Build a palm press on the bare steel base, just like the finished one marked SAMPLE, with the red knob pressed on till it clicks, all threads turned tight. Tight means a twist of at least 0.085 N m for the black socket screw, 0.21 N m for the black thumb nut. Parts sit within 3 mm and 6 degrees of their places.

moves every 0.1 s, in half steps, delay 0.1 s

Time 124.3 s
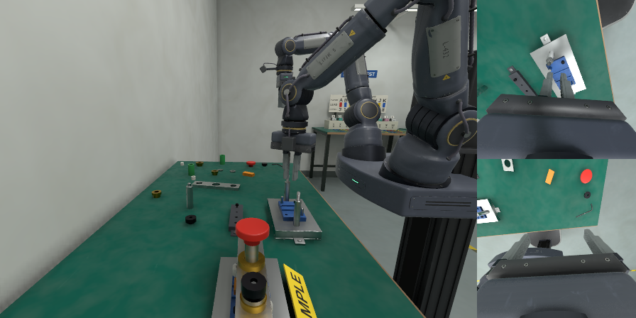C513 R549503504500600500503500600110e622430528 L541551409500600500587500451015e586442368

L480498500500460500500
L480498502500460500500
L480498502500460500500
L480498502500462500500
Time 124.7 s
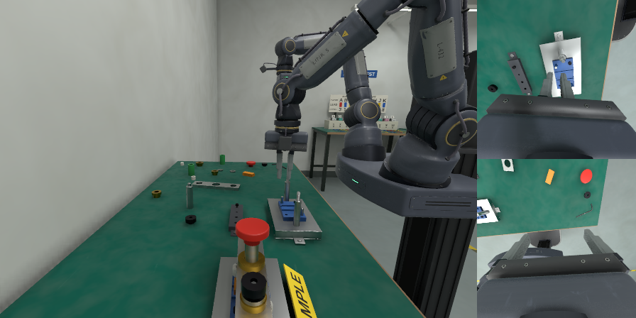C513 R549503504500600500502500600110e623430528 L535550409500600500598500482015e584443371

L480498500500462500500
L482500499500462500500
L480502502500460500500
L480504502500462500500
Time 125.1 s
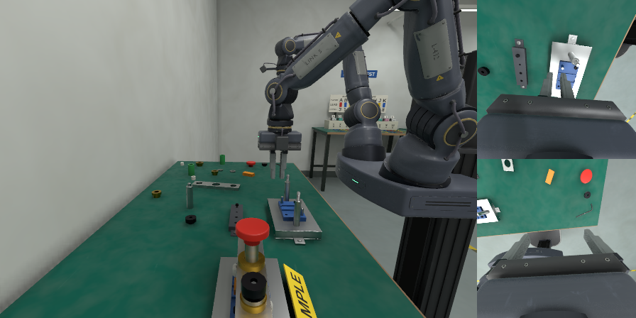C513 R549503504500600500502500600110e623430528 L531551409500600500600500507015e582444373

L480506502500462502500
L482506501500462502500
L480506502500460500500e483510507
L480508502500462500500
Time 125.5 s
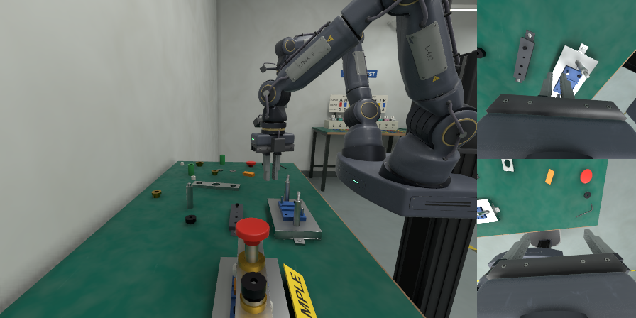C513 R549503504500600500502500600110e623430528 L526552410500600500592500539015e578445376

L480508500500462500500
L480508502500462500500
L480508502500460500500
L480508502500462500500
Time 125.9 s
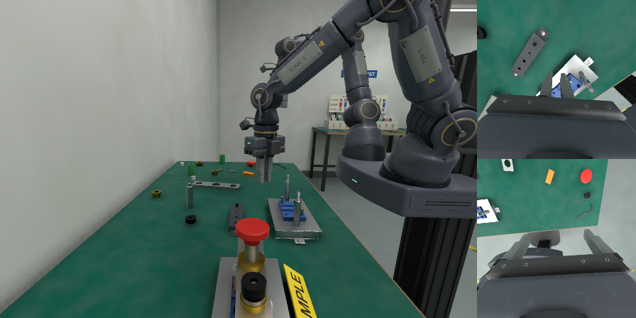C513 R549503504500600500503500600110e623430528 L522554410500600500580500560015e575447378

L480506500500462502500
L480506500500462502500
L480508502500460500500
L480508502500462500500
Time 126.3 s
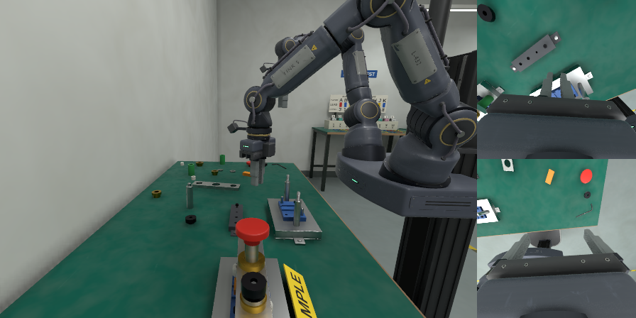C513 R549503504500600500503500600110e623430528 L517556410500600500559500581015e573449381

L482508501500462500500
L482508499500460500500
L480508502500462500500
L480506502500462500500
